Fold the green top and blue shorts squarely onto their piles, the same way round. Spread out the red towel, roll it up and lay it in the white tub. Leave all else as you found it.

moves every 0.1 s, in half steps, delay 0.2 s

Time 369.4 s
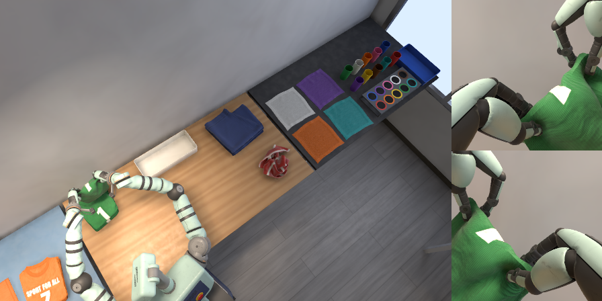C567 R355898376456590508419457539003t521529605i518546606m505543603e455911364 L335898356490589544543543421003t512471605i518455606m504456606e358900252

hold
Ri497471484
Rt498538479
hold
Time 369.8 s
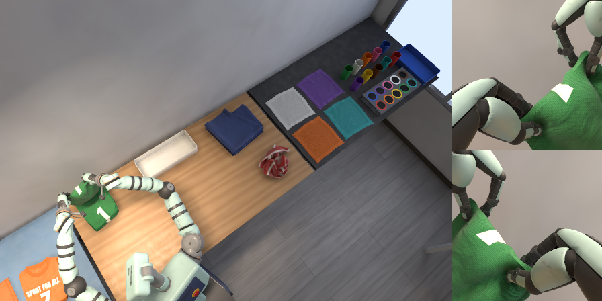C567 R347897372456589507417456536003t521529605i517545606m505542603e447910365 L328897352488589543546544422003t512471605i518455605m504456606e354900249

hold
hold
hold
hold
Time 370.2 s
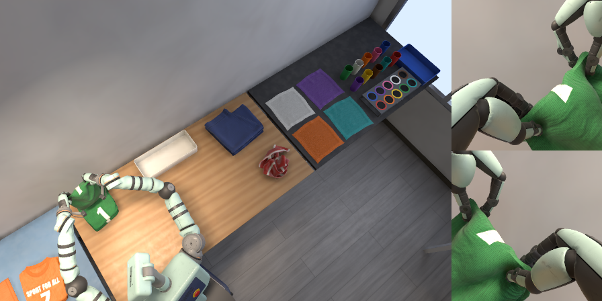C567 R346898373456589506417457536003t521529605i518546606m505543603e446911365 L327898353488590543546543422003t512471605i518455606m504456606e354901249

hold
hold
hold
hold
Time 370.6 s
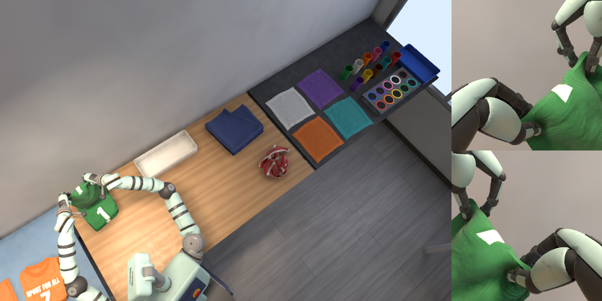C567 R347897373456589506417456536003t521529605i518546606m505543603e446911365 L328898353488589543546543422003t512471605i518455606m504456606e354901249

hold
hold
hold
hold
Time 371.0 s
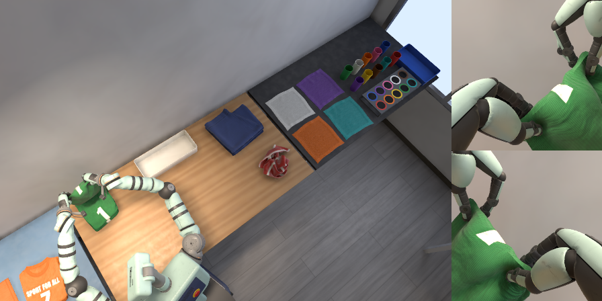C567 R347898373456589506417456536003t521529605i518546606m505543603e446911365 L328898353488589543546543422003t512471605i518455605m504456606e354901249

hold
hold
hold
hold
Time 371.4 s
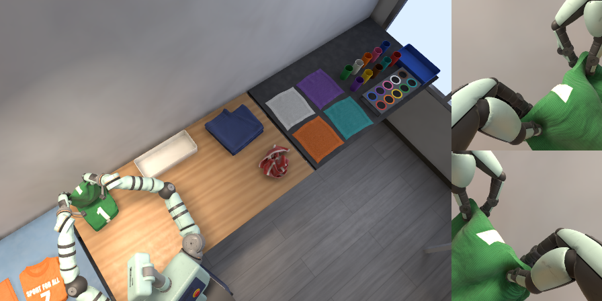C567 R347898373456589506417456536003t521529605i518546606m505543603e446911365 L328898353488589543546543422003t512471605i518455605m504456606e354901249

hold
hold
hold
hold
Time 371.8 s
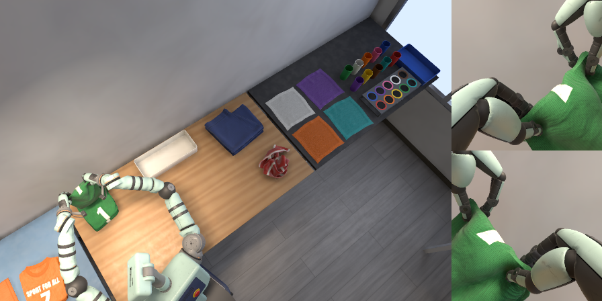C567 R347898373456589506417456536003t521529605i518546606m505543603e446911365 L328898353488589543546543422003t512471605i518455606m504456606e354901249

hold
hold
hold
hold
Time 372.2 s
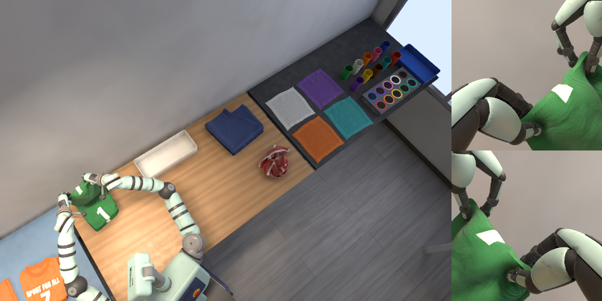C567 R347898373456589506417456536003t521529605i518546606m505543603e446911365 L328898353488589543546543422003t512471605i518455606m504456606e354901249

hold
hold
hold
hold
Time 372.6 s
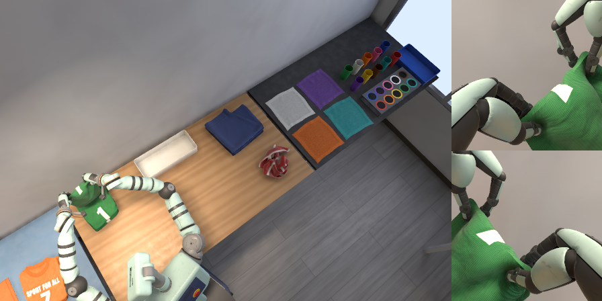C567 R347898373456589506417456536003t521529605i518546606m505543603e446911365 L328898353488589543546543422003t512471605i518455606m504456606e354901249

hold
hold
hold
hold
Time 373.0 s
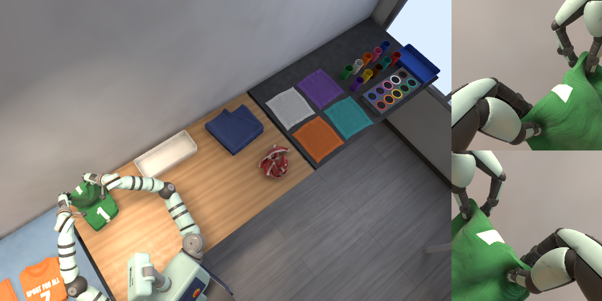C567 R347898373456589506417456536003t521529605i518546606m505543603e446911365 L328898353488589543546543422003t512471605i518455606m504456606e354901249

hold
hold
hold
hold
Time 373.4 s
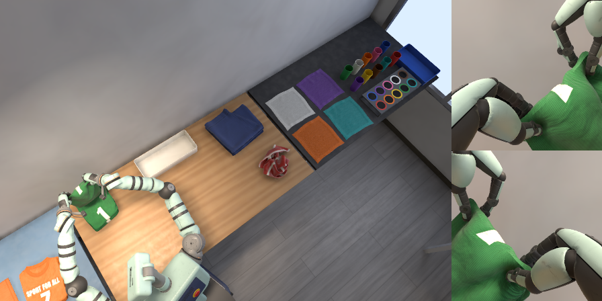C567 R347898373456589506417456536003t521529605i518546606m505543603e446911365 L328898353488589543546543422003t512471605i518455606m504456606e354901249

hold
hold
hold
hold
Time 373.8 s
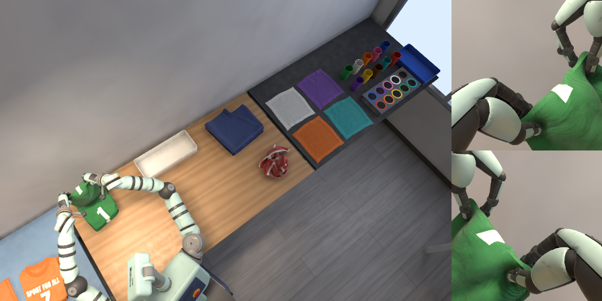C567 R347898373456589506417456536003t521529605i518546606m505543603e446911365 L328898353488589543546543422003t512471605i518455605m504456606e354901249

hold
hold
hold
hold
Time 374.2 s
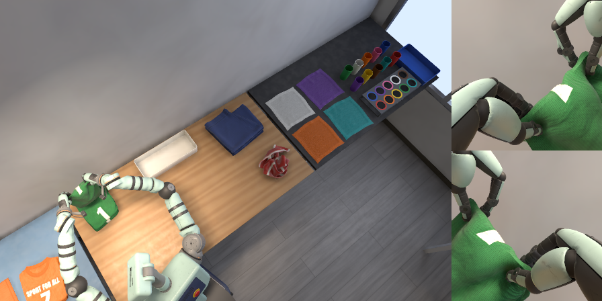C567 R347898373456589506417456536003t521529605i518546606m505543603e446911365 L328898353488589543546543422003t512471605i518455605m504456606e354901249

hold
R497502501502500501500 L497502501502500501500
R493508505501500503500 L493508505504500502500
R492510507501500503500 L492510507504500502500
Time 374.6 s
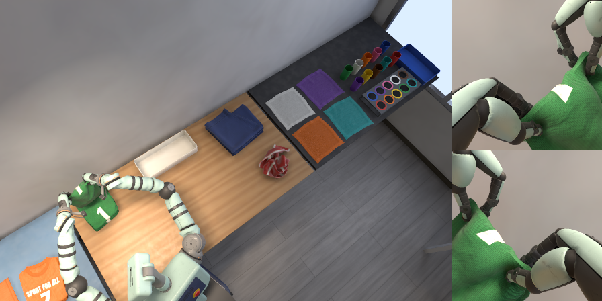C567 R347898373455589507417456536003t521529605i518546606m505543603e446911365 L328898353488589543546544422003t512471605i518455606m504456606e354901249

R492510507503500504500 L493510505504500502500
R493510505503500504500 L493508505504500502500
R493508505500500504500 L491508504504500502500
R492508507500502504500 L491508504504500502500
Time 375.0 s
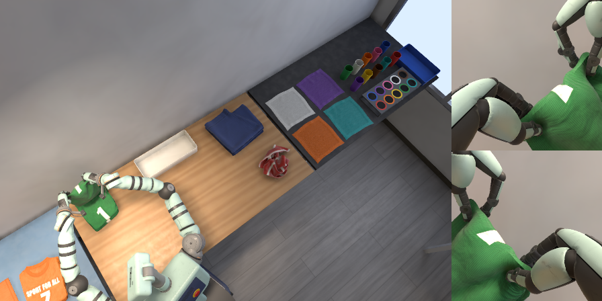C567 R344901375454588508418454535003t521529605i518546606m505543603e446913365 L325901355487588545545546423003t512471605i518455606m504456606e355903251

R493510505503502504500 L490510506504500502500
R493510505503500504500 L490510506504500502500
R493510505 L493510505504500502500
R496510503 L497512501
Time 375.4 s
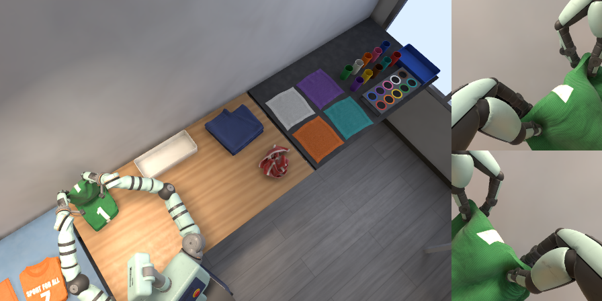C567 R342903377451587509420451535003t521529605i518546607m505543603e446916365 L323904357486587547544548424003t512471605i518455606m504456606e355905252

R500512500 L502512496
R502512496 L503512495
R502514496 L503512495
R502514496 L504514497498502499500
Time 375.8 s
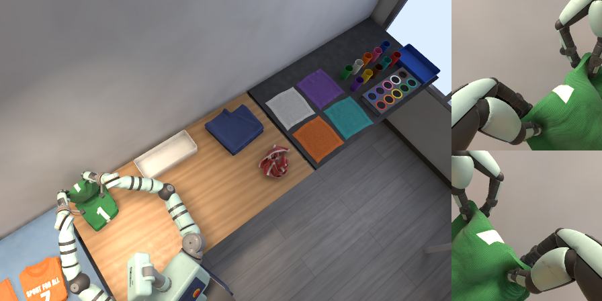C567 R341906378451586509420451535003t521529605i518546607m505543603e446917365 L322906358486586548544549425003t512471605i518455606m504456606e355906252

R502512496 L504514497
R503512499499500497500 L502514496
R504514497 L503512495
R502514496 L503514495
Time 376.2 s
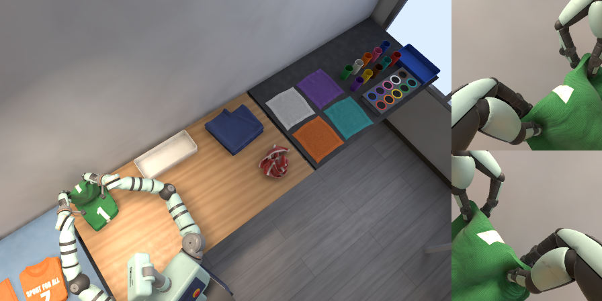C567 R341910378450586509420451535003t521529605i518546607m505543603e446920366 L322910358486587548543548424003t512471605i518455606m504456606e354909252

R502510496 L502514496
R502506496 L502506496498498499500
hold
L504496496500500500500
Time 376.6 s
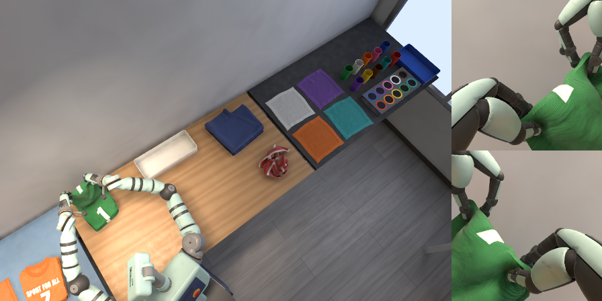C567 R341914378452587508420452536003t521529605i518546607m505543603e447921366 L321914358486587548543549424003t512471605i518455606m504456606e353911251

hold
hold
hold
hold
hold
